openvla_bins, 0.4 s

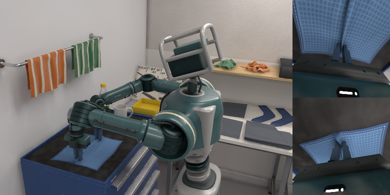R -255 217 1588, -3 93 37, 94 15 -30, 10. L -322 286 1411, -2 93 38, 94 15 -31, 9. Base. Camera 973, 2 -93 -37

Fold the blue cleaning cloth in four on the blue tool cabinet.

128 128 128 127 128 127 20 128 128 128 128 128 127 18 128 128 128
